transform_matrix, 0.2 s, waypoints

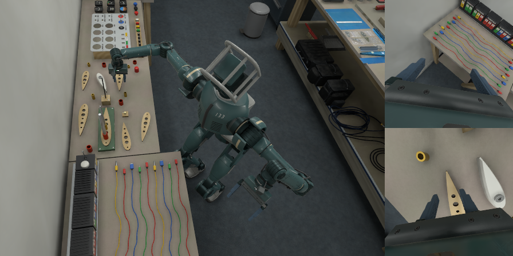R 276 -650 54, -1 -2 -100, 83 -56 1, 51. L 361 439 305, 67 0 -74, 0 -100 0, 110. Base. Camera 838 532 1357, -44 -39 -81, -76 64 11
right matrix: 0.559 0.829 -0.007 0.276 0.829 -0.559 -0.020 -0.650 -0.020 0.006 -1.000 0.054; gripper: 0.051
left matrix: 0.740 0.000 0.673 0.361 -0.001 -1.000 0.001 0.439 0.673 -0.001 -0.740 0.305; gripper: 0.110
base: 0.000 0.000 0.000

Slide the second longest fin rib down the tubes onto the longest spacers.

right matrix: 0.528 0.848 -0.047 0.266 0.844 -0.530 -0.084 -0.680 -0.096 0.005 -0.995 0.049
left matrix: 0.740 0.000 0.673 0.362 -0.001 -1.000 0.001 0.439 0.673 -0.001 -0.740 0.305
